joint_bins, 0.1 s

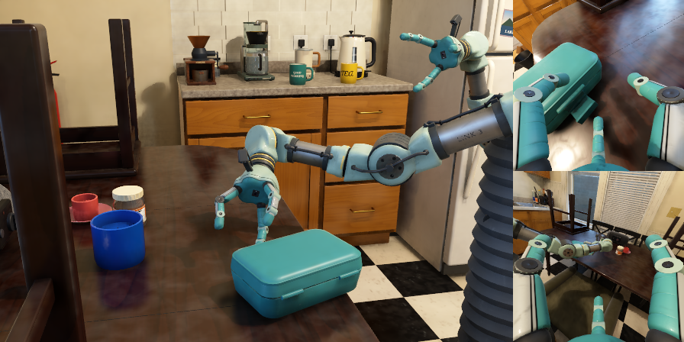R joints 36 27 3 133 -111 89 -105, 417 -95 360, 28 96 -7, 90 -29 -34, 142, tips 0 -82 147, 71 41 147, -71 41 147. L joints 56 8 11 42 -18 -129 -119, 549 519 72, -35 79 -50, 82 52 24, 96, tips 0 56 147, 48 -28 147, -48 -28 147. Torso joints 303. Camera 55 1215 464, 54 -79 -30, -83 -56 0

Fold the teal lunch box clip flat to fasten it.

128 128 128 128 128 128 128 255 128 128 128 128 128 128 128 128 128 125 128 128 130 128 129 128 172 128 128 128 128 128 128 128 128 128 128
